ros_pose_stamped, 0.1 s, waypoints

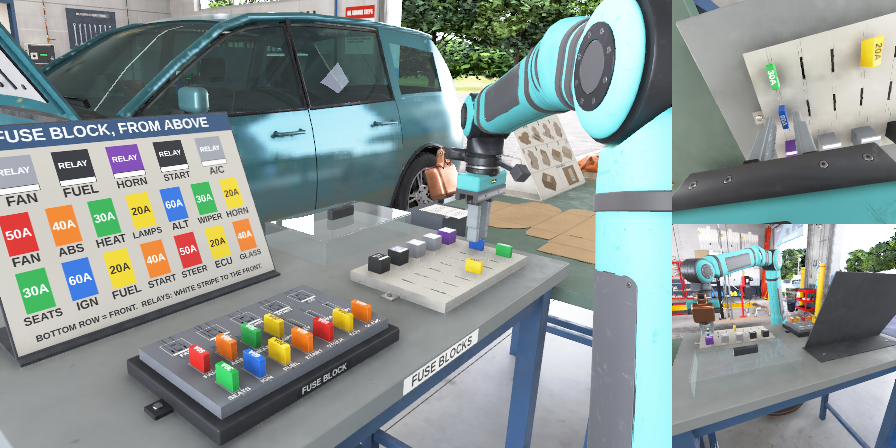R 407 -588 50, 0 0 -100, 19 98 0, 24. Camera 123 389 354, 51 -81 -28, -85 -53 1
pose: {position: {x: 0.4066, y: -0.5877, z: 0.0504}, orientation: {x: -0.093, y: -0.996, z: -0.001, w: 0.002}}
gripper: {position: 0.0236}

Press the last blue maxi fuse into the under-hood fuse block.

pose: {position: {x: 0.4067, y: -0.5876, z: 0.0403}, orientation: {x: -0.087, y: -0.996, z: 0.000, w: -0.002}}
